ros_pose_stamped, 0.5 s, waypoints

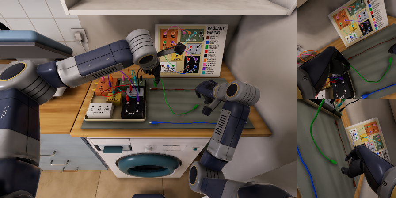R 536 -257 980, 27 -25 -93, 83 54 10, 12, tips 15 28 124, 15 67 126, 6 44 74, -10 40 66, -21 39 60. L 554 -40 1086, 0 -21 -98, -100 0 0, 0, tips 11 -40 125, 17 -48 125, 6 -44 65, -10 -42 58, -21 -41 53. Base. Head 0 48. Camera 113 0 1454, 67 0 -75, 0 -100 0
right_pose: {position: {x: 0.5363, y: -0.2572, z: 0.9800}, orientation: {x: 0.477, y: 0.858, z: -0.043, w: 0.184}}
right_gripper: {position: 0.0124}
right_thumb: {thumb_x: 0.0147, thumb_y: 0.0277, thumb_z: 0.1240}
right_index: {index_x: 0.0153, index_y: 0.0667, index_z: 0.1257}
right_middle: {middle_x: 0.0063, middle_y: 0.0435, middle_z: 0.0745}
right_ring: {ring_x: -0.0098, ring_y: 0.0403, ring_z: 0.0659}
right_little: {little_x: -0.0213, little_y: 0.0391, little_z: 0.0597}
left_pose: {position: {x: 0.5538, y: -0.0399, z: 1.0860}, orientation: {x: 0.702, y: -0.704, z: 0.075, w: 0.072}}
left_gripper: {position: 0.0000}
left_thumb: {thumb_x: 0.0114, thumb_y: -0.0397, thumb_z: 0.1245}
left_index: {index_x: 0.0171, index_y: -0.0482, index_z: 0.1246}
left_middle: {middle_x: 0.0065, middle_y: -0.0443, middle_z: 0.0649}
left_ring: {ring_x: -0.0102, ring_y: -0.0419, ring_z: 0.0577}
left_little: {little_x: -0.0215, little_y: -0.0410, little_z: 0.0526}
base: {forward: 0.0000, left: 0.0000, turn_left: 0.000}
head: {pan: 0.000, tilt: 0.839}

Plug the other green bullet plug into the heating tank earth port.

right_pose: {position: {x: 0.5337, y: -0.2364, z: 0.9629}, orientation: {x: 0.389, y: 0.883, z: -0.101, w: 0.242}}
right_gripper: {position: 0.0130}
right_thumb: {thumb_x: 0.0147, thumb_y: 0.0278, thumb_z: 0.1240}
right_index: {index_x: 0.0147, index_y: 0.0675, index_z: 0.1263}
right_middle: {middle_x: 0.0062, middle_y: 0.0435, middle_z: 0.0745}
right_ring: {ring_x: -0.0099, ring_y: 0.0403, ring_z: 0.0654}
right_little: {little_x: -0.0210, little_y: 0.0392, little_z: 0.0592}
left_pose: {position: {x: 0.5538, y: -0.0400, z: 1.0861}, orientation: {x: 0.702, y: -0.704, z: 0.075, w: 0.072}}
left_thumb: {thumb_x: 0.0155, thumb_y: -0.0491, thumb_z: 0.1217}
left_index: {index_x: 0.0184, index_y: -0.0404, index_z: 0.1218}
left_middle: {middle_x: 0.0065, middle_y: -0.0443, middle_z: 0.0650}
left_ring: {ring_x: -0.0103, ring_y: -0.0417, ring_z: 0.0574}
left_little: {little_x: -0.0210, little_y: -0.0411, little_z: 0.0528}
